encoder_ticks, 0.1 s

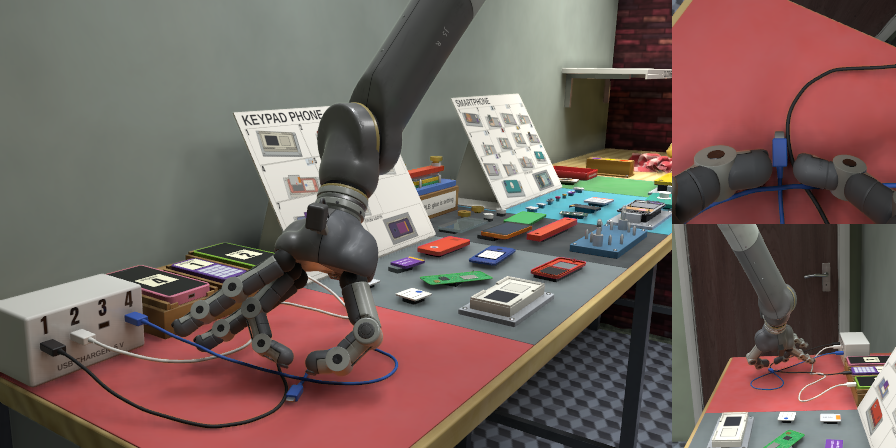R joints 32 68 35 106 -9 32 -43, 509 145 852, -15 57 -81, 92 37 9, 14, tips 0 -21 158, 30 124 157, 0 17 159, -30 122 159. Torso joints 895. Camera 52 652 1161, 61 -76 -22, -78 -62 1
2409,2820,2447,3259,1950,2415,1558,14,0,-21,158,30,124,157,0,17,159,-30,122,159,895

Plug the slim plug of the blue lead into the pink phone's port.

2410,2837,2442,3256,1957,2392,1564,7,0,-18,156,30,122,159,0,12,157,-30,123,159,895
